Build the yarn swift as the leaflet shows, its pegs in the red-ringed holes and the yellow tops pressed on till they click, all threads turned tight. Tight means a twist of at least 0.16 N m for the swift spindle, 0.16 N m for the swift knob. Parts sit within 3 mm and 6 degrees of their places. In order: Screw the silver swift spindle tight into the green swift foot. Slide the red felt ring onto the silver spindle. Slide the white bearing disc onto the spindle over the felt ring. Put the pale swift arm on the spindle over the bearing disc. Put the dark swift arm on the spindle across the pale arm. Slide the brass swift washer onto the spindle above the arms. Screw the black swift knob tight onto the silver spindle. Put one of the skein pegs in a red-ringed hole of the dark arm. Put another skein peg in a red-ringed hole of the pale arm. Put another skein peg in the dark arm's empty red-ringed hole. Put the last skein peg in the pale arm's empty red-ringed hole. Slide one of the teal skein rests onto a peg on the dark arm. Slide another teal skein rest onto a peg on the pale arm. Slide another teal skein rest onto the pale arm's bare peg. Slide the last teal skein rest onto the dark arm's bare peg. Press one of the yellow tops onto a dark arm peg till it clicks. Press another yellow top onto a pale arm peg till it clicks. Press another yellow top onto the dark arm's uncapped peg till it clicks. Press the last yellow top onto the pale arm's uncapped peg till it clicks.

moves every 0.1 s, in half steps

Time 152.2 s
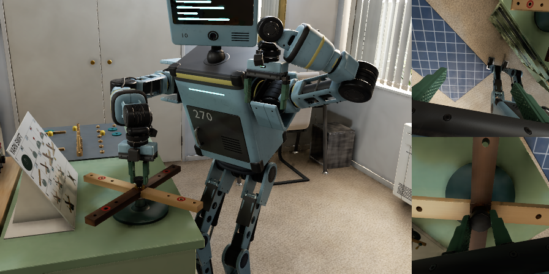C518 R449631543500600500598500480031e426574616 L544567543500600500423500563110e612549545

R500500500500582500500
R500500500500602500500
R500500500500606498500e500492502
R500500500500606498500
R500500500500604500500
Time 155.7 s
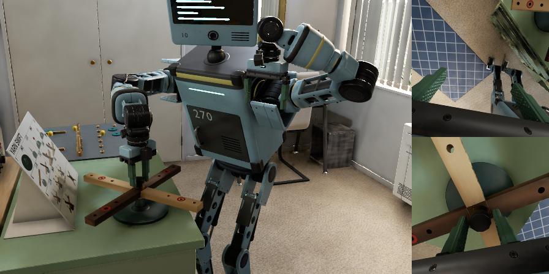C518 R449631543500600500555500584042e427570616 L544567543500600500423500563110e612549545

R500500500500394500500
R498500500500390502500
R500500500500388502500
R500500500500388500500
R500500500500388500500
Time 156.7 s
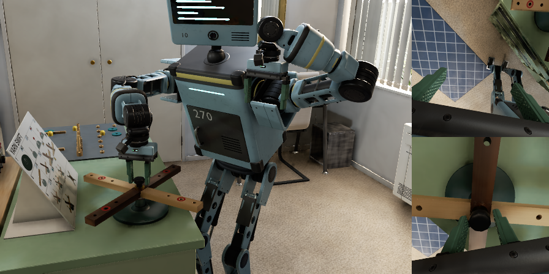C518 R448631543500600500400500508042e426573616 L544567543500600500423500563110e612549545

R500500498500388500500
R500500500500388500500
R500500500500388500500
R500500500500388500500
R500500500500388502500
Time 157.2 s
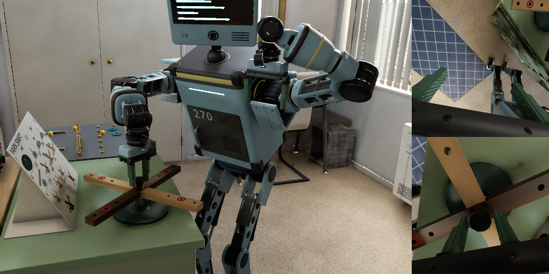C518 R449631543500600500442500418042e426573616 L544567543500600500423500563110e612549545

R500500500500388502500
R500500500500388500500
R500500500502388500500
R500500500502388500500
R500500500500388500500
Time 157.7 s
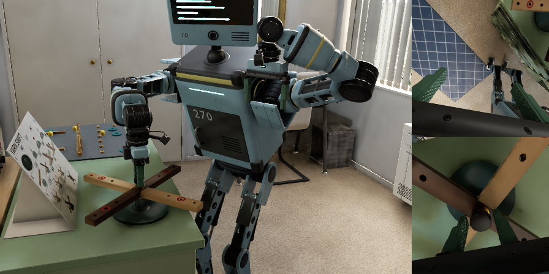C518 R449631543500600500541500409042e426574616 L544567543500600500423500563110e612549545

R500500500500388500500
R500500500500386502500
R500500500500392502500
R500500500500418500500
R500500500502448500500
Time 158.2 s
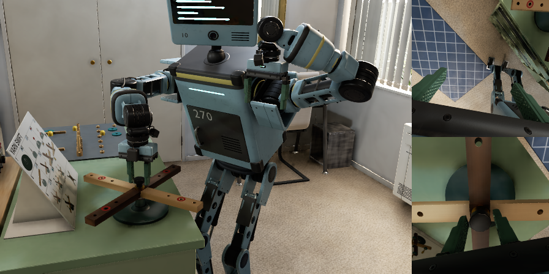C518 R449631543500600500597500475042e426574616 L544567543500600500423500563110e612549545

R500500500500476500500
R500500500500492500500
hold
R500502500500500500480
hold
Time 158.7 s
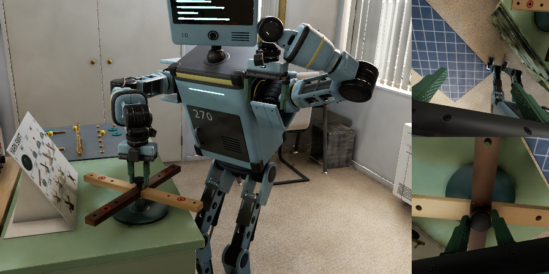C518 R449631543500600500598500482033e426574616 L544567543500600500423500563110e612549545

R500500500
hold
R500500500500508500500
R500500500500544500500
R500500500500584500500
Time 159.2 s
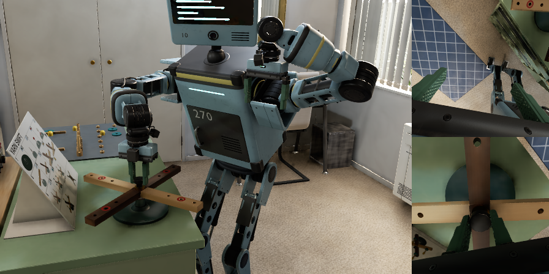C518 R449631543500600500592500461032e426574616 L544567543500600500423500563110e612549545

R500500500500604500500
R500500500500606500500
R500500500500606500500
R500500500498606498500e495492503
R500500500498608500500
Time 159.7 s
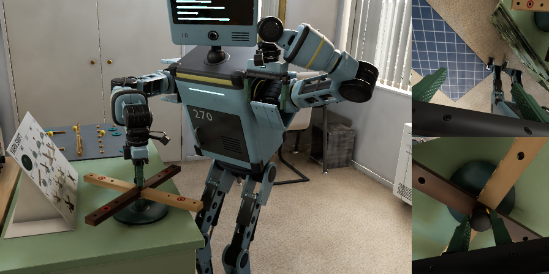C518 R449631543500600500518500402032e426574616 L544567543500600500423500563110e612549545

R500500500500606500500
R500500500498606500500
R500500500498606500500
R500500500498608500500
R500500500498606500500
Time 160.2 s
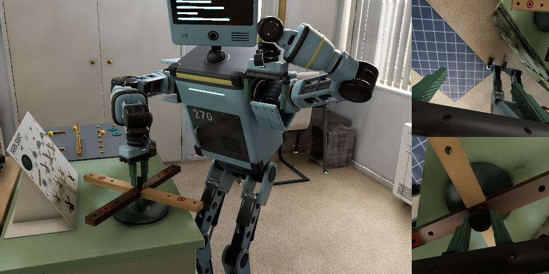C518 R449631543500600501428500431032e427573616 L544567543500600500423500563110e612549545

R500500500498606500500
R500500500498608500500
R500500500498608500500
R500500500498606500500
R500500500500606500500
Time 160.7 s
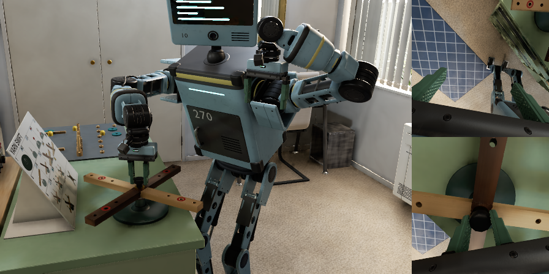C518 R449631543500600500402500522032e426573616 L544567543500600500423500563110e612549545

R500500500500606500500
R500500500500606500500
R500500500500606500500
R500500500500608500500
R500500500498606500500e498492502
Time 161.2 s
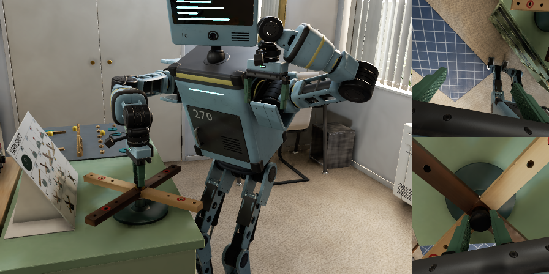C518 R449632543500600500464500593032e426572616 L544567543500600500423500563110e612549545

R500500500498608500500
R500500500500604500500
R500500500498588500500
R500500500498572500500
R500500500498554500500
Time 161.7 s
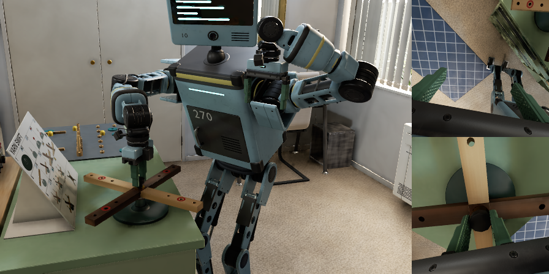C518 R449632543500600501543500590032e427571616 L544567543500600500423500563110e612549545

R500500500498538500500
R500500500498520500500
R500500500498508500500
hold
hold
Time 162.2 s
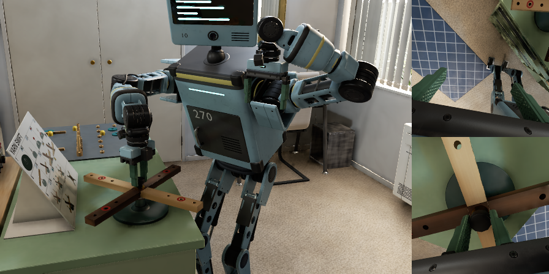C518 R449632543500600500553500584032e426571616 L544567543500600500423500563110e612549545

R500500500500502500514
hold
hold
hold
R500492500
R500478500
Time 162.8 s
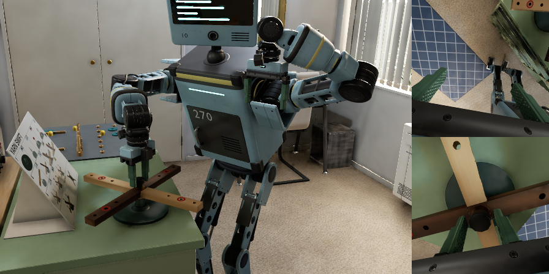C518 R449631543500600500554500584046e426571616 L544567543500600500423500563110e612549545

R497462504
R492450509500498500500
R481456525500494500479
R468478545500488500500
R454496565500484500500
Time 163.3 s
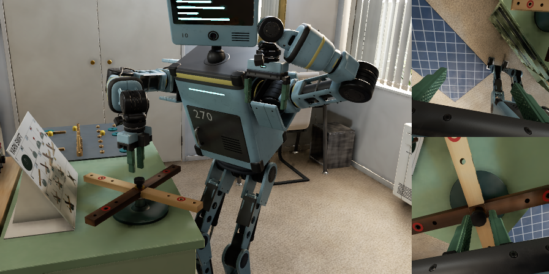C518 R446622547500600500552500586030e420565621 L544567543500600500423499563110e612549545

R444502580500482500500e419490571
R436502588500480500500e419486581
R435502592500478500500e424492586
R437502593502478500500
R435504592502480500500
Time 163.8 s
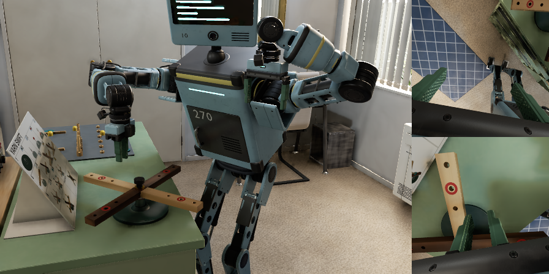C518 R429622571500600499533501594025e399563643 L544567543500600500423500563110e612549544

R436502590502480500500
R436502590502478500500
R435502592502478500500
R436502590502480500500
R435502592502480500500
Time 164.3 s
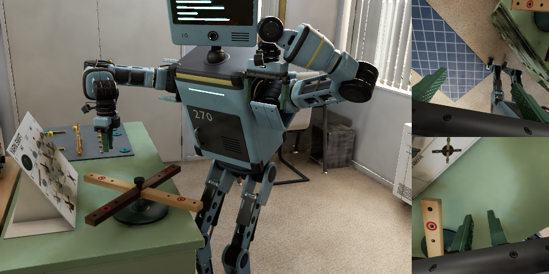C518 R412623596500600500514500599025e388565669 L544567543500600500423499563110e612549545

R436502590500478500500e482506606
R435502592500478500500e490506606
R437502593502480500500e497510601
R436500590502480500500e505508602
R436504590502478500500
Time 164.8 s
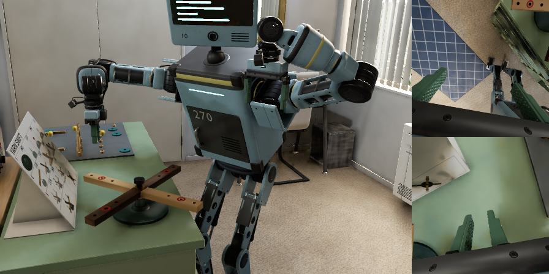C518 R395623621500600500495500600025e386568697 L544567543500600500423500563110e612549545

R436500590500478500500
R437508593502480500500
R436500590502480500500
R436500590502478500500
R438502589500480500500
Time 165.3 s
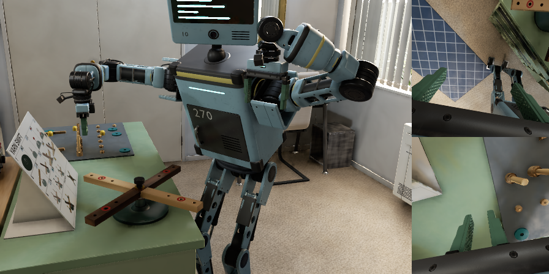C518 R378623645500600500475500597025e392571721 L544567543500600500423500563110e612548545

R443502582500482502500
R452504569500484502500
R465508553502488500500
R476514532502492500500
R489520514
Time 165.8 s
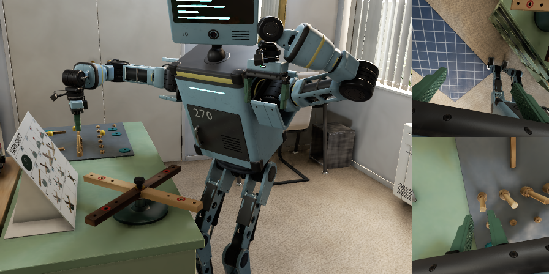C518 R367625661500600500463500593025e397574732 L544567543500600500423500563110e612548545

R495518503
R500508500
hold
hold
R500500500
R500506500
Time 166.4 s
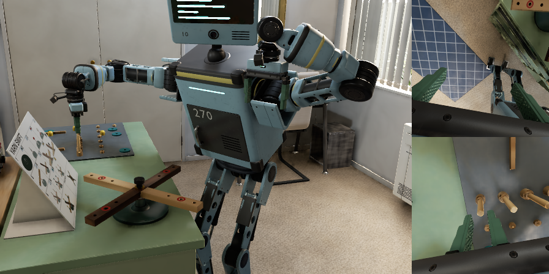C518 R366628662500600500462500593025e398574733 L544567543500600500423500563110e612548545

R500518500
R500534500
R500544500
R500548500
R500546500
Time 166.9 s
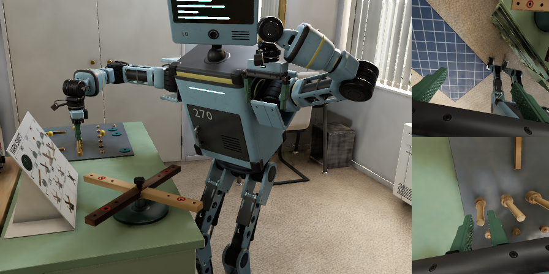C518 R366637663500600500462500593025e397575732 L544567543500600500423500563110e612548545

R500538500
R500524500
R500514500500500500475
R500506500
hold
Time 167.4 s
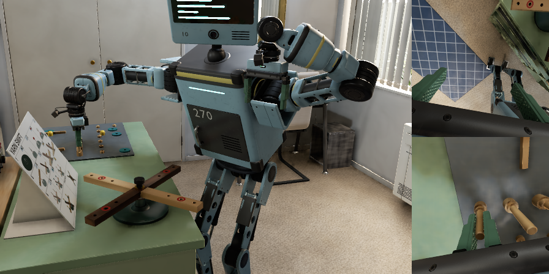C518 R366643663500600500462500593011e397576732 L544567543500600500423500563110e612548545

R500502500
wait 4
R500496500
R500488500
R500474500
R500464500
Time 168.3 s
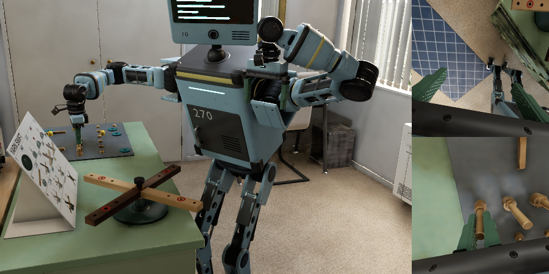C518 R366639663500600500462500593011e397575732 L544567543500600500423500563110e612548545

R503454494
R507450483
R517462462500498500500
R526478442
R536488421
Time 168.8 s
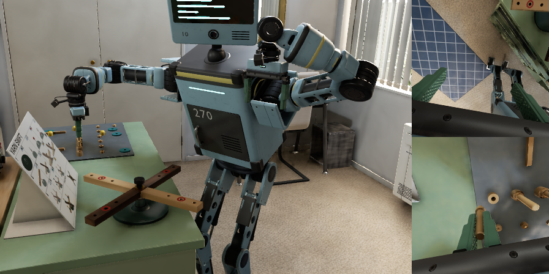C518 R371630653500600500462500592011e395574728 L544567543500600500423500563110e612548545

R543488406
R545486402500498500500e468490415
R546484400e472486414
R543484402498498500500e477486409
R545486402
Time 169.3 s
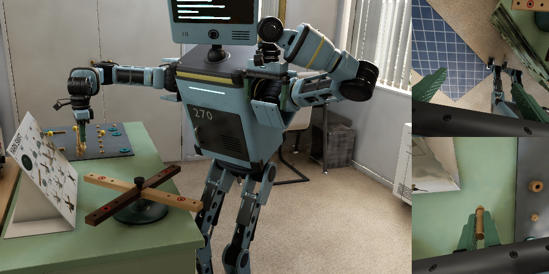C518 R382626627500600500460500592011e387572706 L544567543500600500423500563110e612548545

R545486402
R545486402500498500500
R543486402
R543486402498498500500
R545486404498498500500e513488403
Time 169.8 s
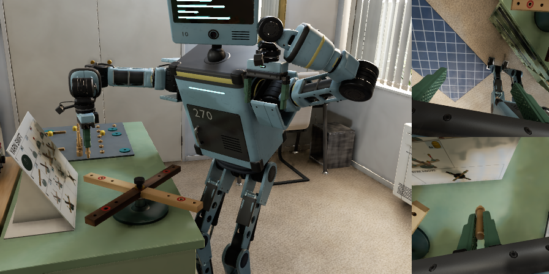C518 R393623603500600500459500591011e386570679 L544567543500600500423500563110e612548545

R545486404e521482402
R545486402500498500500e527488401
R545486402e533494400
R543492404e541494402
R543486402498498500500
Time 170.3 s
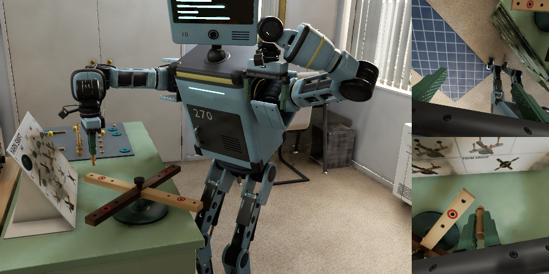C518 R405619577500600501458499591011e394567652 L544567543500600500423500563110e612548545

R545492402
R543500406
R537496417498498502500
R530498434
R517502458
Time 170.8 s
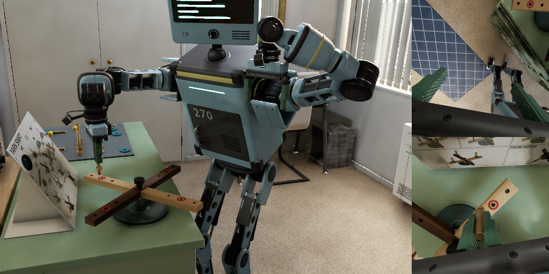C518 R415618554500600500457500590011e409566630 L544567542500600500423500563110e612548545

R510508477
hold
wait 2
R500500500
hold
B502503500
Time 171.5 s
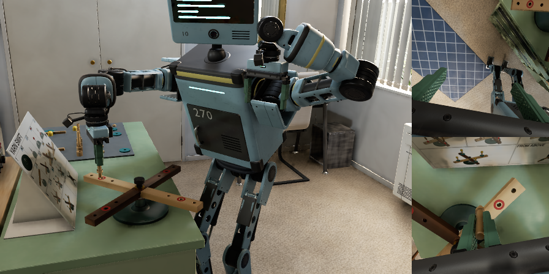C518 R416619551500600500457500590011e412567628 L544567543500600500423500563110e612548545

B506509500
B511517499
B515523499
R501502494502500500500 B519528499
B521531499
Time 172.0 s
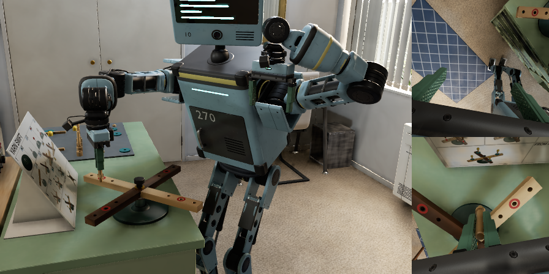C518 R419619540500600500457500590011e416567617 L547567532500600500423500564110e616548534

B522533499
B523534499
B523534499
B522533499
B520530499
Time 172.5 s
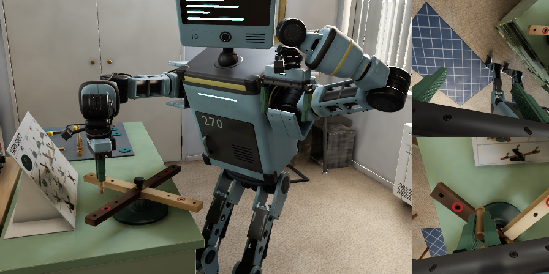C518 R425619521500600500457500590011e422567596 L552567513500600500423500564110e621548513

B517525499
B513519499
B509513500
B504507500
hold
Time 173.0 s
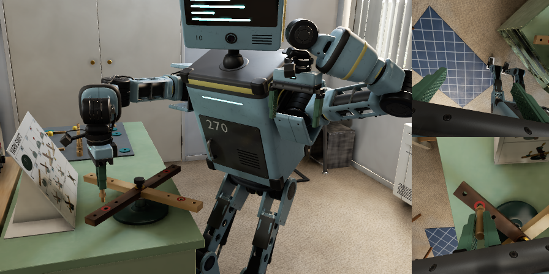C518 R428619509500600500457500591011e425567586 L556567500500600501423499564110e625548502

hold
hold
hold
hold
hold
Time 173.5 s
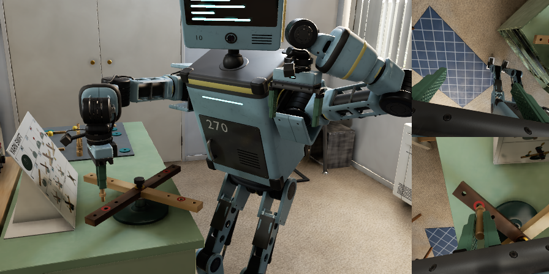C518 R428619509500600500458500591011e425567586 L556567500500600500423500564110e625548502

hold
hold
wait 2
R505508497
R511516496
R509522497
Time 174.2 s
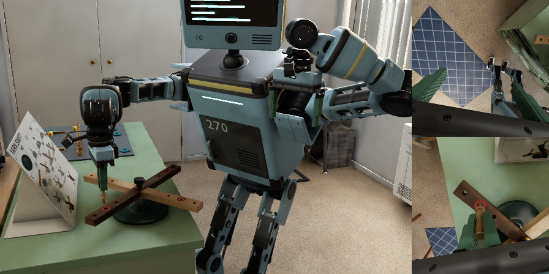C518 R429620509500600500457500591011e426568585 L556567500500600500423500564110e625548502

R502522500
R500516500
R500510500
R502506500
R502506500
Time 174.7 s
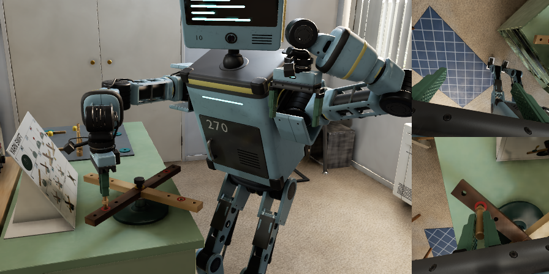C518 R430624509500600500458500591011e425570585 L556567500500600500423500564110e625548502

R500506500
R500510500
R500512502
R500514502
R498514500
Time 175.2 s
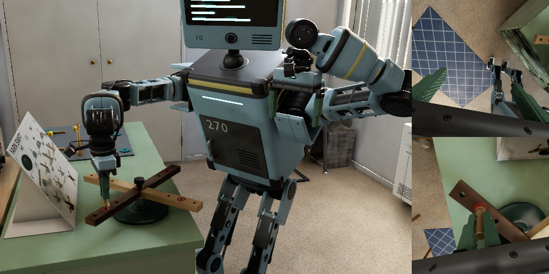C518 R430626509500600500458500591011e425571586 L556567500500600500423500564110e625548502

R500512498
R500506498
R500502500
hold
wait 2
R500500500500500500513
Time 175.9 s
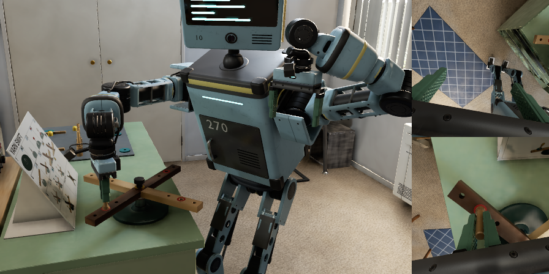C518 R430629509500600500458500591011e425572585 L556567500500600500423500564110e625548502

hold
R500502500
hold
hold
hold
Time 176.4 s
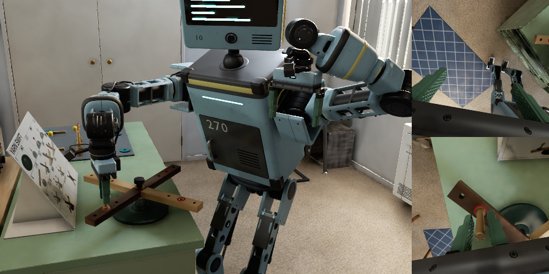C518 R430629509500600500458500591024e425572585 L556567500500600500423500564110e625548502

R500484500
R500466500
R500440500
R499426504
R496432511
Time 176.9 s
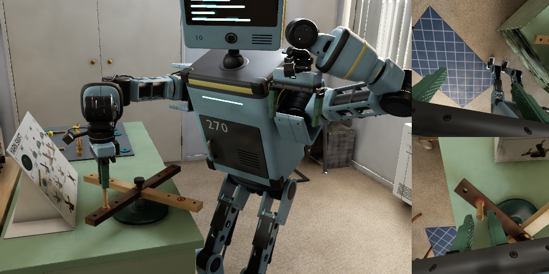C518 R430616509500600500457500590024e426566586 L556567500500600500423500564110e625548502

R490452523
R480478547500498500500
R472498570
R464508589500498500500
R461508597500496498500
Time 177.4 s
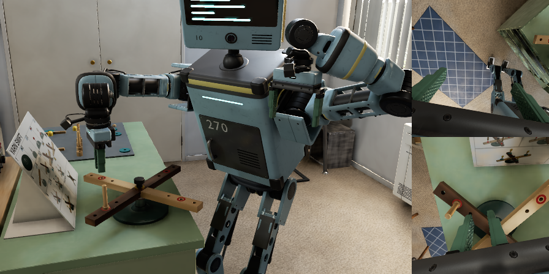C518 R423612526499600499456500590024e414564599 L556567500500600500423500564110e625548502

R458508600
R458508602
R458508602502496500500
R458510604
R458510604e474504605
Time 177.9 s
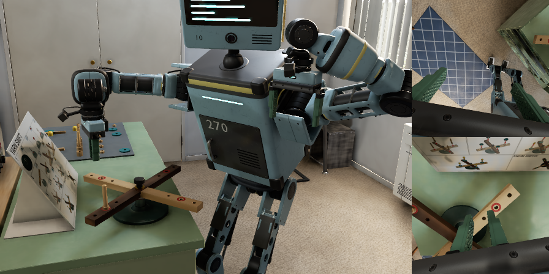C518 R412614553500600500454500589024e401566626 L556567500500600500423499564110e625548502

R458510604500498498500
R458508602500496500500
R458508602502496500500
R458508602502496500500
R458508602
